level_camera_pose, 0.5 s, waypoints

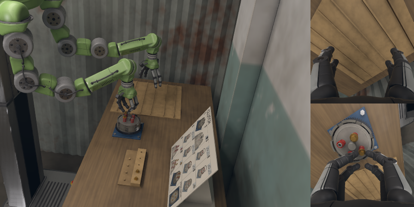R -78 873 1386, 4 100 8, -87 0 50, 15, tips 18 -15 146, 18 15 147, -18 14 146, -18 -14 146. L 35 854 1700, 0 100 0, -64 0 77, 126, tips 18 76 146, 18 -76 146, -18 -71 147, -18 72 147. Base. Camera 975, 4 51 86, 100 -8 0
R480718597504600508413500550015t500500500i500500500m500500500r500500500 L509713675500600500436500577126t500500500i500500500m500500500r500500500 B500500500

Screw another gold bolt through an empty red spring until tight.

R476718596494599508420500440015m500501501r500499501 Li500499499
